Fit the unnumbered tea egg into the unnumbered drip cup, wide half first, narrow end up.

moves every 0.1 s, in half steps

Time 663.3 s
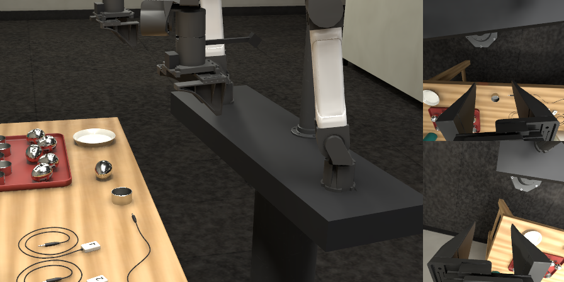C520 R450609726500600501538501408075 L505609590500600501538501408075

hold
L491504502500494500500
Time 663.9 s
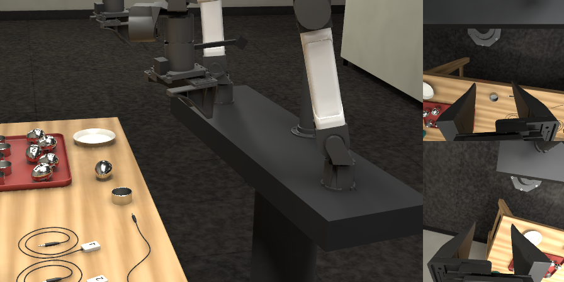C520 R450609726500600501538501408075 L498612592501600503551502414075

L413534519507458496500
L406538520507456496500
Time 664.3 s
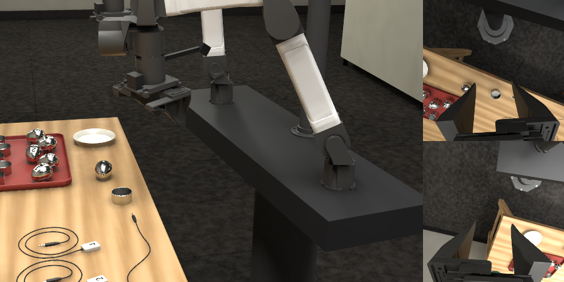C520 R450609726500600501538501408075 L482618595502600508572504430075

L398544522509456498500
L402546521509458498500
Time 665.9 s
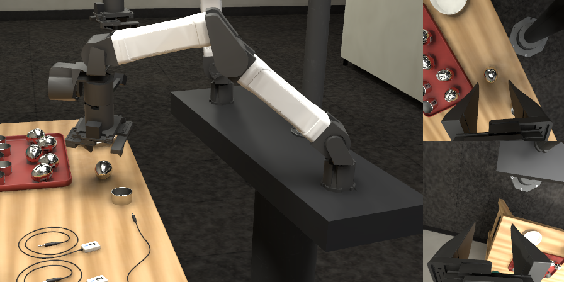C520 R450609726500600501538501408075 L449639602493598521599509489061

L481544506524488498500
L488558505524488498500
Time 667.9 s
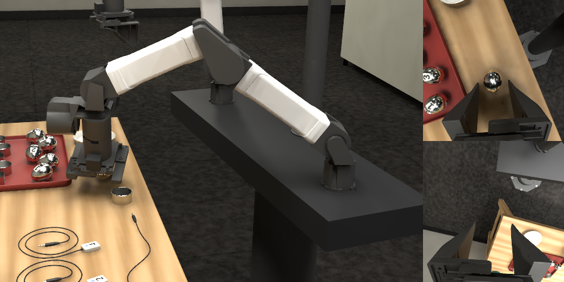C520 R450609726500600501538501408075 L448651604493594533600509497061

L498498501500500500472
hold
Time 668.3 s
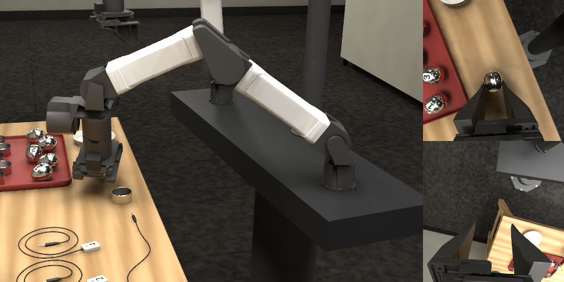C520 R450609726500600501538501408075 L448651604493594533600508497036

L498494501498500501500
L499480498491502502496
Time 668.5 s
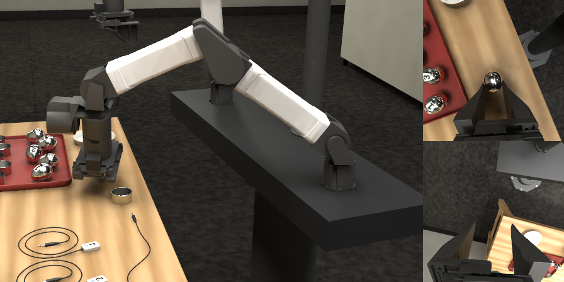C520 R450609726500600501538501408075 L448651604493594532600508496036

L499460496483506502500
L501444492473510502500
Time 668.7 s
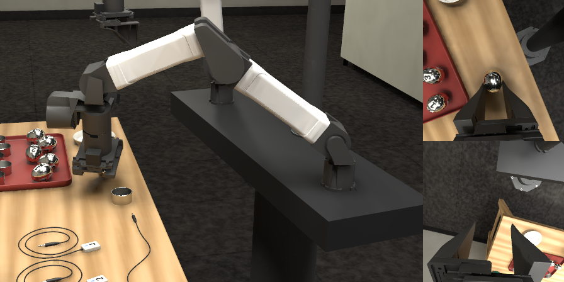C520 R450609726500600501538501408075 L448649603494596527600508494036

L501436486463514503500
L503438479457516505500
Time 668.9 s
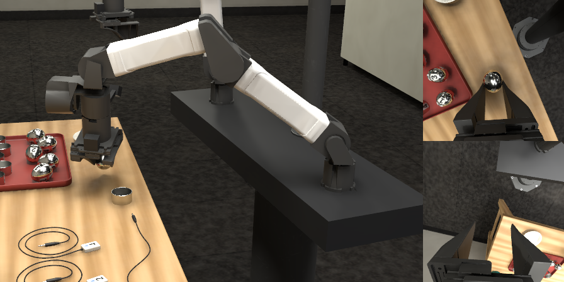C520 R450609726500600501538501408075 L448644602495599516599507489036

L506442474456516507500
L508452469456516507500
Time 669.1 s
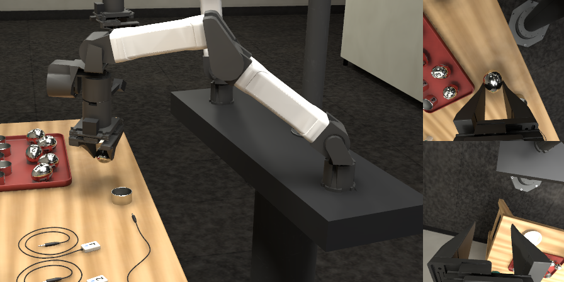C520 R450609726500600501538501408075 L449640600494600503598507483036

L510458465454516505500
L511462464456516507500
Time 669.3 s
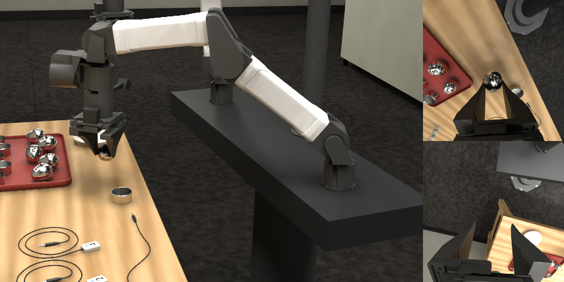C520 R450609726500600501538501408075 L450637597493599490597505478036

L511464464455516509500
L514468461457516511500
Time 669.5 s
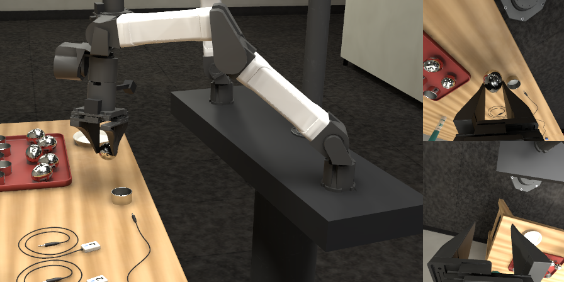C520 R450609726500600501538501408075 L451635593490597477596504473036

L514472459456516514500
L516480457456516514500
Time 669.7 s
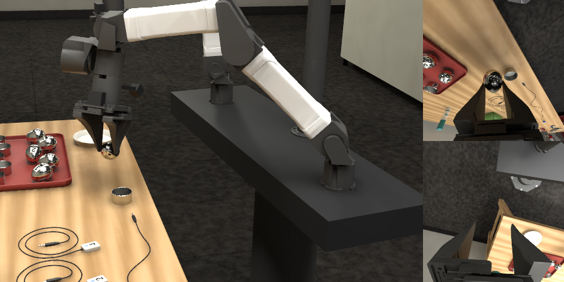C520 R450609726500600501538501408075 L452633590485593465595503468036

L514486459456514514500
L516492460456514514500
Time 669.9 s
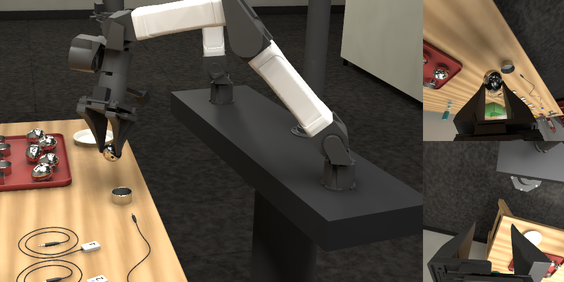C520 R450609726500600501538501408075 L454632586480587454593502464036

L516494460458514515500
L516496463458516518500
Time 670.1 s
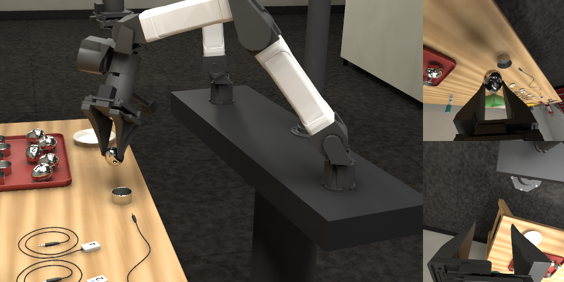C520 R450609726500600501538501408075 L455632583475579445591501459036

L514498464459516520500
L515500466457514521500
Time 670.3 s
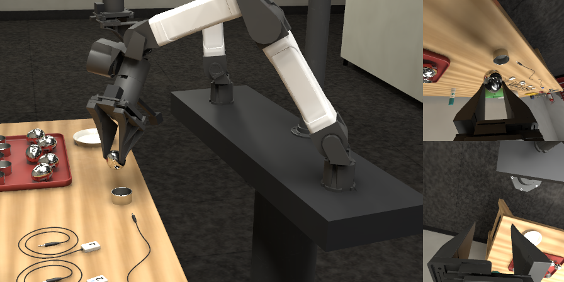C520 R450609726500600501538501408075 L456632580467570437589501455036

L515504469457514521500
L513506473459514522500
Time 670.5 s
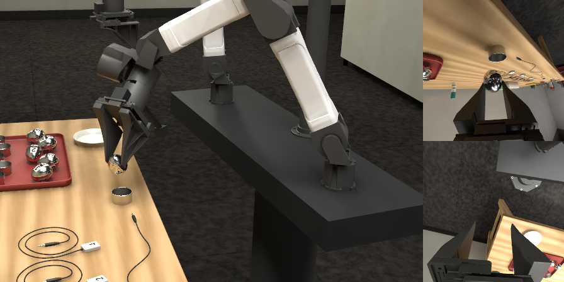C520 R450609726500600501538501408075 L458633577461560430587500451036

L512506477461514523500
L510504484467512520500
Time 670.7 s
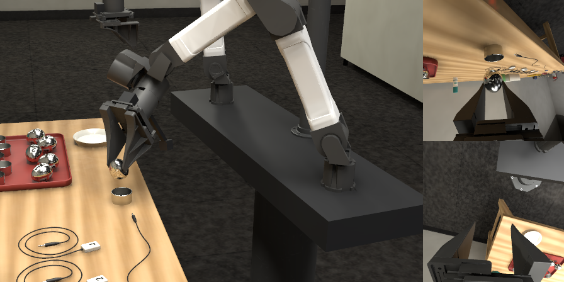C520 R450609726500600501538501408075 L459634575455549426585500448036

L506500489475510517500
L503496495484506512500
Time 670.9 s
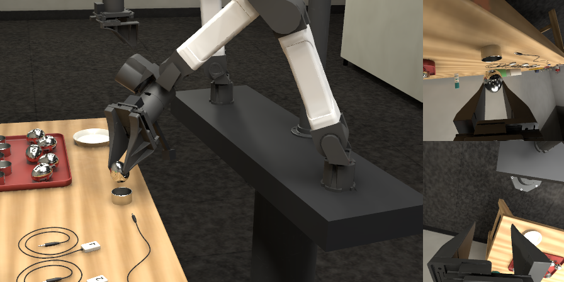C520 R450609726500600501538501408075 L459635575451542424584500445036

L502494499
hold
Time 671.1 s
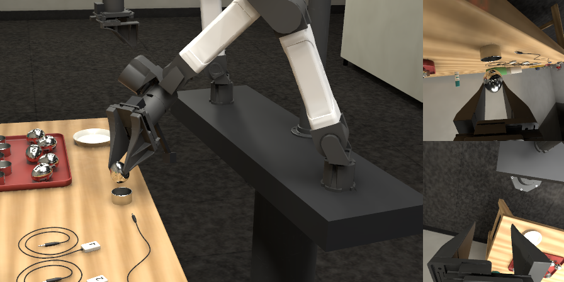C520 R450609726500600501538501408075 L459635575450540423584500445036

L501492502
hold
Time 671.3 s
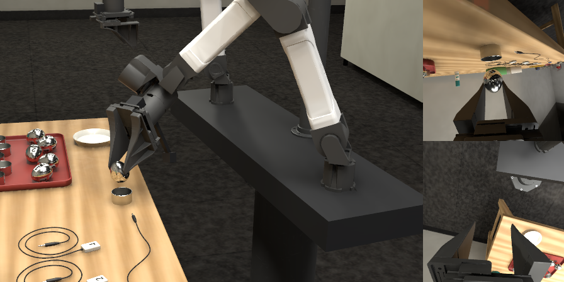C520 R450609726500600501538501408075 L459634575450540423584500445036

hold
hold
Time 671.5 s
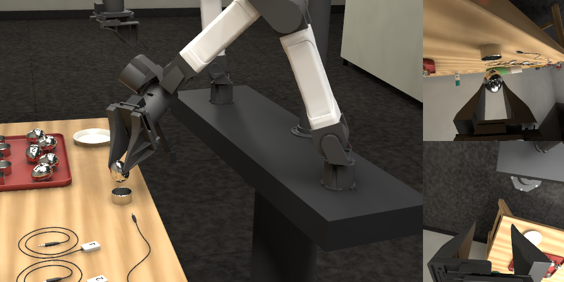C520 R450609726500600501538501408075 L459634575450540423584500445036

L503500500492500507500
L506504500489500512500
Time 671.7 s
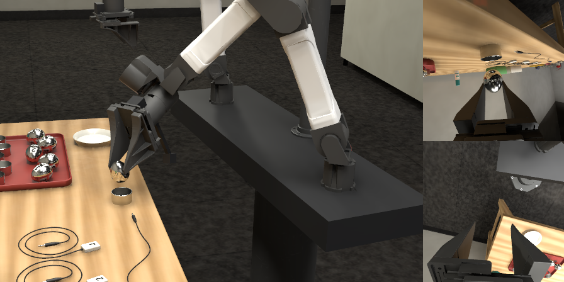C520 R450609726500600501538501408075 L460635575449537423583500445036

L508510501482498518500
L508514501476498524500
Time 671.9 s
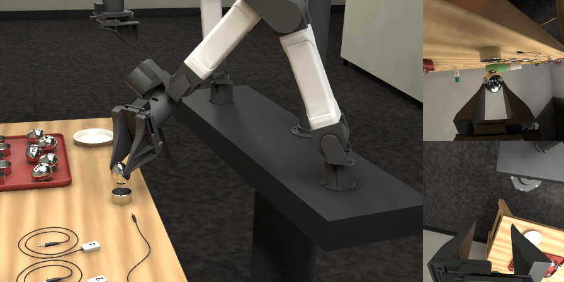C520 R450609726500600501538501408075 L460636575447530421584502445036

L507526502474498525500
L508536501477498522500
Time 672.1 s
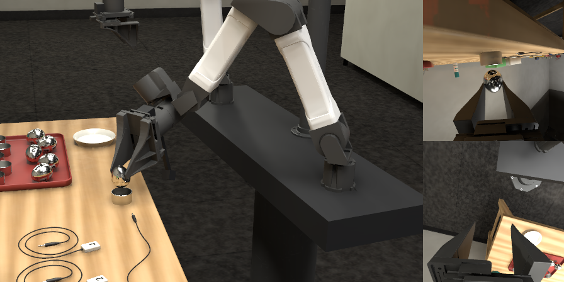C520 R450609726500600501538501408075 L461638575446520418584504445036

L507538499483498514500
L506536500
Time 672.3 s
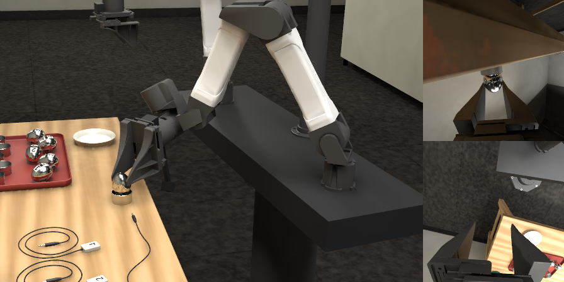C520 R450609726500600501538501408075 L462642575446514417584504446036

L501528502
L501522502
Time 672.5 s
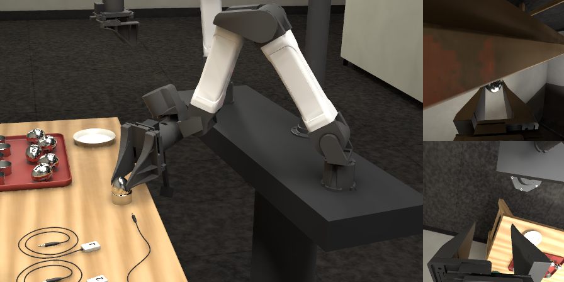C520 R450609726500600501538501408075 L461644575445513417584506446036

hold
L503506500
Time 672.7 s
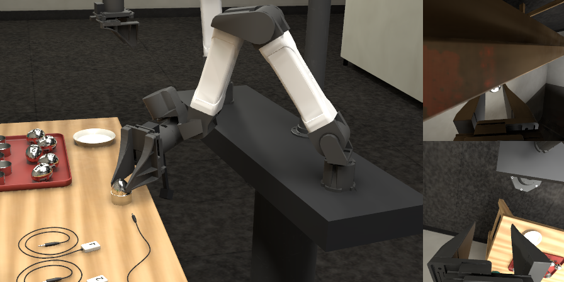C520 R450609726500600501538501408075 L461645575445513417584506446036

hold
hold
L503502500499500498529
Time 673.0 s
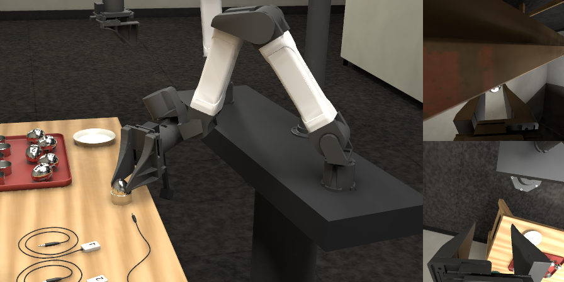C520 R450609726500600501538501408075 L461645575445513417584506446036

hold
hold
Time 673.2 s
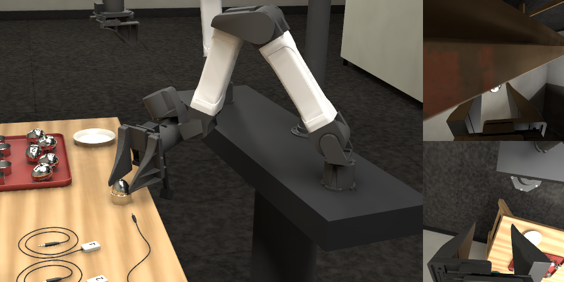C520 R450609726500600501538501408075 L461645575445513417584506446062

hold
L503494500500500497500
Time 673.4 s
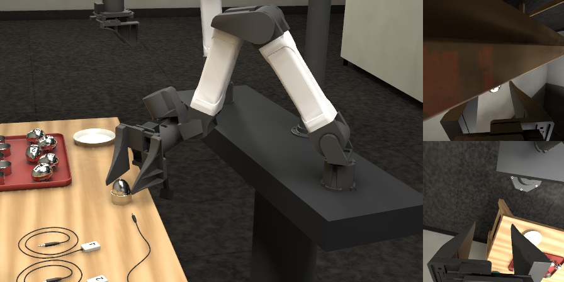C520 R450609726500600501538501408075 L461645575445513417584506446065

L506480500502500496500
L507458502508502491500
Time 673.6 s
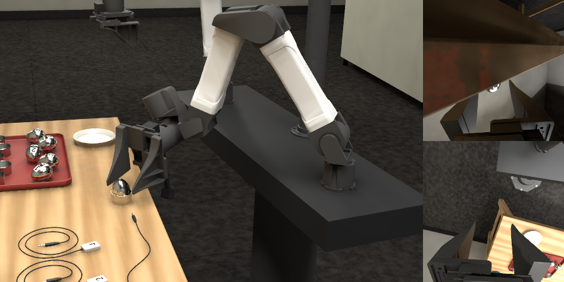C520 R450609726500600501538501408075 L462644575446514417584505446065

L510432502517502486500
L517418504524500482500
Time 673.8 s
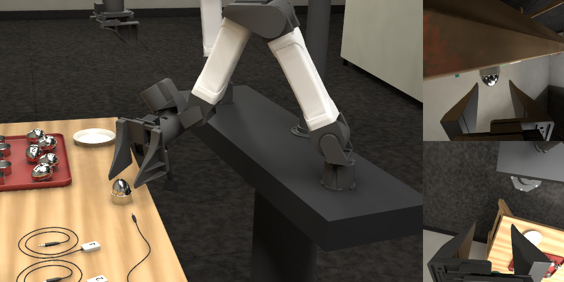C520 R450609726500600501538501408075 L462640575446519418584503445065

L527416501530498480500
L536426498530498477500
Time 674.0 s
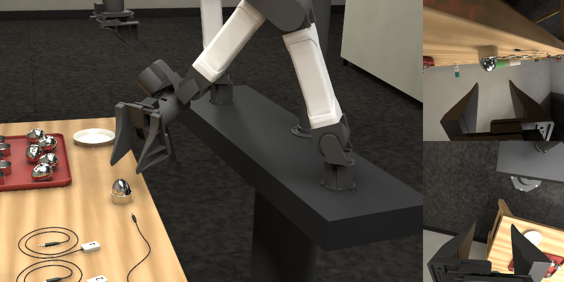C520 R450609725500600501538501408075 L464632576447529421584503445065

L541438499529500475500
L540448500526500478500
